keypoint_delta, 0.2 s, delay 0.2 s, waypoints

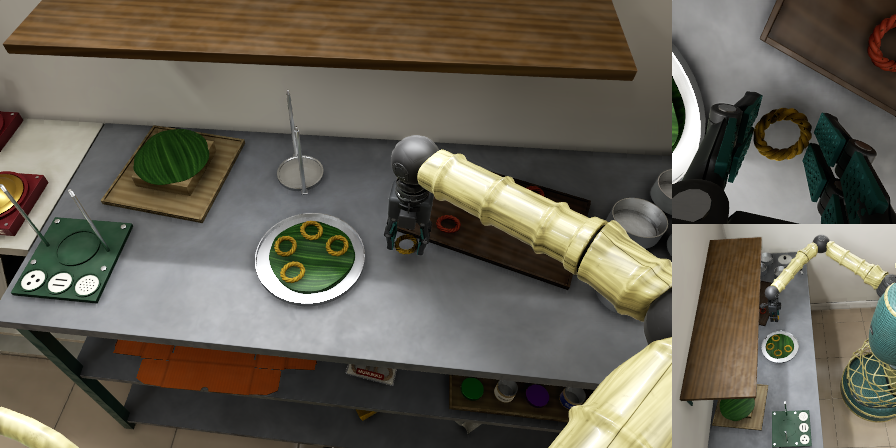R 114 894 668, 0 100 1, 97 0 -25, 50. Base. Camera 958, -3 78 62, 100 4 0

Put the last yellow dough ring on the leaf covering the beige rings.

R418500477511500517486500483 B500500499
